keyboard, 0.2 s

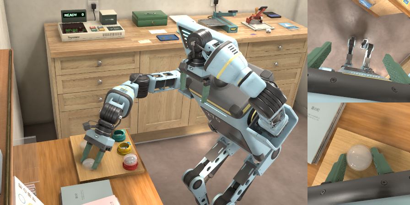R -208 899 1088, -36 80 -47, -79 0 61, 52. L 179 626 1187, 0 100 0, -59 0 81, 110. Camera 934, 2 49 87, 100 -5 0

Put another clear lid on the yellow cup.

R> x3
